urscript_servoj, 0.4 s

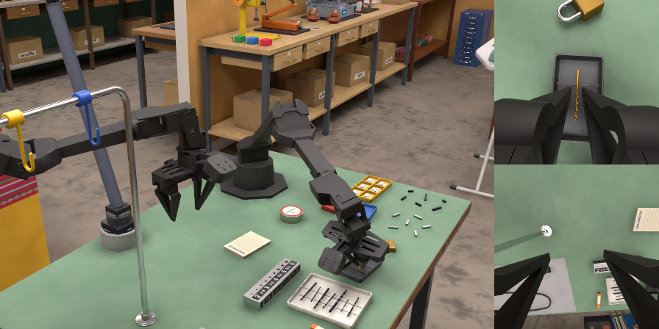R joints 61 27 55 0 101 63, 290 -51 208, -2 -4 -100, 3 100 -4, 66. L joints 32 50 54 -21 89 -59, 536 261 16, 0 41 -91, 100 -5 -2, 13. Camera 982 -737 734, -56 72 -40, 79 62 0
servoj([1.0695, 0.4738, 0.9514, -0.0020, 1.7610, 1.0973]) # right
rq_move(0) # right
servoj([0.5530, 0.8714, 0.9473, -0.3604, 1.5561, -1.0291]) # left
rq_move(206) # left

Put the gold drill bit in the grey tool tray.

servoj([0.5531, 0.8155, 0.8885, -0.3601, 1.6550, -1.0812]) # left
rq_move(115) # left
